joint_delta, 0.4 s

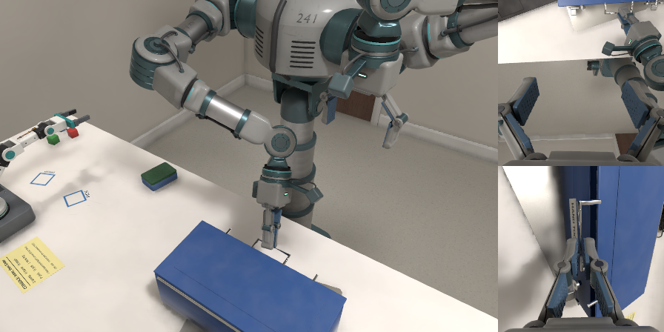R joints 89 -10 -114 101 -132 67 28, 373 192 138, 45 26 -85, 87 9 49, 5. L joints -7 120 30 125 -54 88 -135, 322 319 447, 0 0 -100, 0 -100 0, 96. Torso joints 401. Camera 838 530 795, -60 -51 -62, -65 76 0

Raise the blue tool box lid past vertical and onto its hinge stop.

R557536585479657489378495
